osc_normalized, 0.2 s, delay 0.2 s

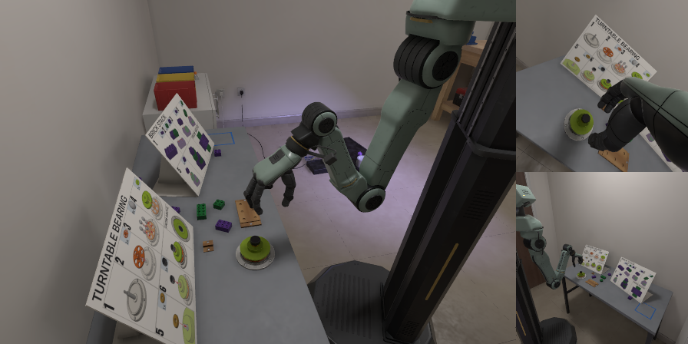R 404 241 188, 0 0 -100, 84 55 0, 60, tips 19 17 149, 31 95 150, 8 96 150, -13 48 80. Base. Camera 268 847 716, 23 -79 -56, -96 -28 0

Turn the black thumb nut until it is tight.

done
